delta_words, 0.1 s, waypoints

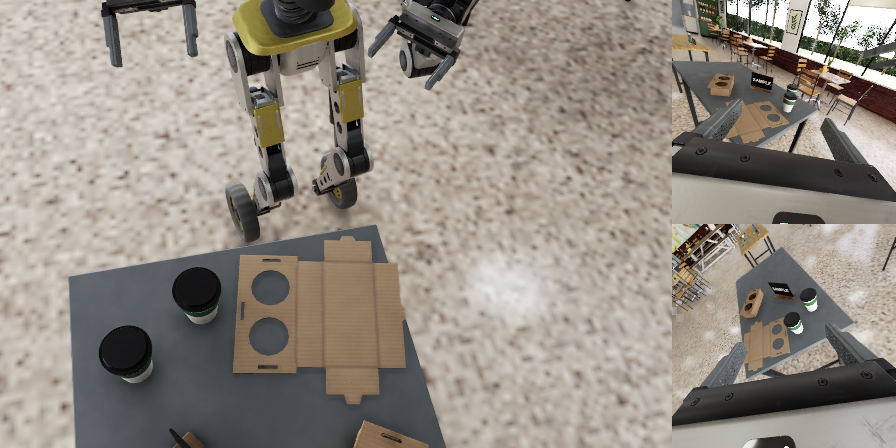R -212 711 695, 15 50 -85, -97 24 -3, 110. L 192 796 789, -57 11 -81, -82 0 57, 110. Base. Camera 1085, 8 86 50, 100 -9 0

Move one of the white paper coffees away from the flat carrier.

R right 1 near 1 tipaway 0 L right 1 B502500497
